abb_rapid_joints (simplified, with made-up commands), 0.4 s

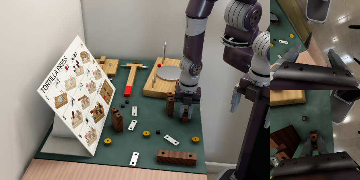R joints 14 14 73 93 5 0 -52, 288 -245 880, 0 0 -100, -54 84 0, 21. L joints -31 15 26 109 0 30 31, 351 14 1056, 0 0 -100, 0 100 0, 94. Torso joints 822. Base. Camera 1078 224 1602, -60 -57 -56, -68 73 -1
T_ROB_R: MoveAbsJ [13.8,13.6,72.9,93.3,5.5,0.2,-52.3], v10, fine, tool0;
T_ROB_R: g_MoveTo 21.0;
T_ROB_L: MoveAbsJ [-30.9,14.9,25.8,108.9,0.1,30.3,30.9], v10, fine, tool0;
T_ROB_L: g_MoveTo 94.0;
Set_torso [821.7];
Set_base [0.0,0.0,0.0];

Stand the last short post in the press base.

T_ROB_R: MoveAbsJ [16.0,11.5,62.6,104.8,3.7,1.1,-52.7], v150, fine, tool0;
T_ROB_R: g_MoveTo 0.0;
T_ROB_L: MoveAbsJ [-31.0,13.0,30.3,106.2,0.0,30.4,30.9], v50, fine, tool0;
Set_torso [825.9];
